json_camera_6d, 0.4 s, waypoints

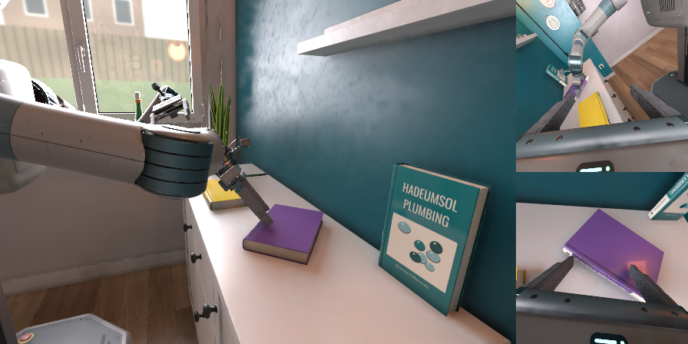R 22 120 763, 63 77 10, 2 10 -99, 128. L -337 -187 1034, 28 63 -72, -91 41 0, 128. Camera 361, 2 -96 -27
{"right": {"position": [0.022, 0.120, 0.763], "rotation": [0.777, -0.627, -0.047, 0.025, 0.104, -0.994], "gripper": 0.128}, "left": {"position": [-0.337, -0.187, 1.034], "rotation": [-0.299, -0.654, -0.695, -0.911, 0.412, 0.004], "gripper": 0.128}}

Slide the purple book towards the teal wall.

{"right": {"position": [0.076, 0.131, 0.763], "rotation": [0.770, -0.539, -0.341, -0.328, 0.124, -0.937], "gripper": 0.128}, "left": {"position": [-0.336, -0.186, 1.034], "rotation": [-0.299, -0.654, -0.695, -0.911, 0.412, 0.004], "gripper": 0.128}}
